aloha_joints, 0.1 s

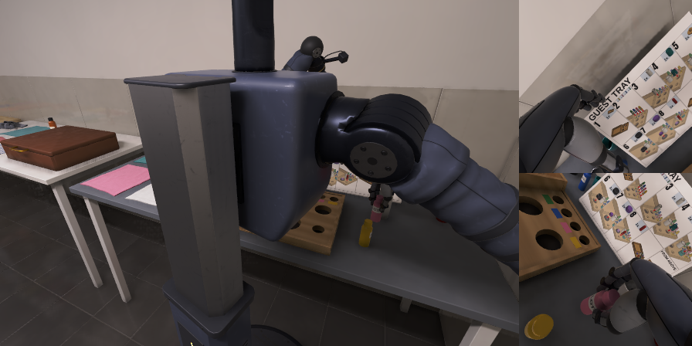R joints 19 57 -33 129 52 -65 11, 424 -189 103, 0 0 -100, 76 65 0, 22, tips 15 27 124, 25 64 125, 6 64 125, -10 41 57, -21 41 52. L joints 68 12 -33 95 28 -115 37, 602 100 353, 0 0 -100, -100 0 0, 96, tips 15 12 123, 21 -106 124, 4 -106 125, -13 -107 122, -28 -104 102. Torso joints 717. Base. Camera -320 -293 534, 71 55 -43, 61 -80 -2
[1.195, 0.203, -0.569, 1.665, 0.489, -2.010, 0.645, 1.00, 0.015, 0.012, 0.123, 0.021, -0.106, 0.124, 0.004, -0.106, 0.125, -0.013, -0.107, 0.122, -0.028, -0.104, 0.102, 0.337, 0.990, -0.579, 2.256, 0.913, -1.143, 0.198, 0.23, 0.015, 0.027, 0.124, 0.025, 0.064, 0.125, 0.006, 0.064, 0.125, -0.010, 0.041, 0.057, -0.021, 0.041, 0.052, 0.717, 0.000, 0.000, 0.000]

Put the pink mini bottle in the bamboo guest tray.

[1.194, 0.204, -0.568, 1.664, 0.490, -2.008, 0.644, 1.00, 0.015, 0.012, 0.123, 0.021, -0.106, 0.124, 0.004, -0.106, 0.125, -0.013, -0.107, 0.122, -0.028, -0.104, 0.102, 0.439, 0.875, -0.628, 2.261, 0.856, -1.273, 0.273, 0.08, 0.017, 0.044, 0.120, 0.023, 0.055, 0.123, 0.006, 0.056, 0.122, -0.010, 0.042, 0.057, -0.021, 0.041, 0.052, 0.717, 0.000, 0.000, 0.000]
